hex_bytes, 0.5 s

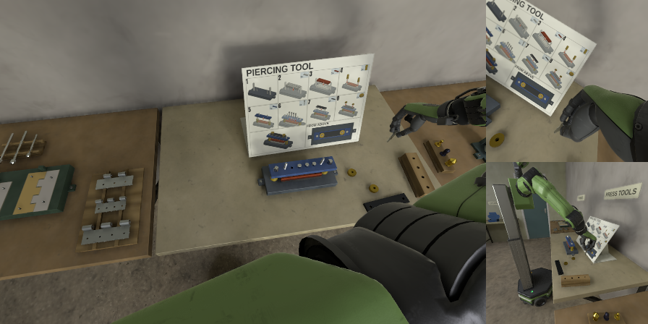R 502 576 459, -10 99 -6, -22 4 97, 5, tips 14 37 124, 24 58 126, 6 55 125, -10 41 62. Base. Camera 733, 0 86 51, 100 0 0

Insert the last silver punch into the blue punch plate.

CB9AD685B72C7BF739FFF800800800800800800800800800800800800800800800
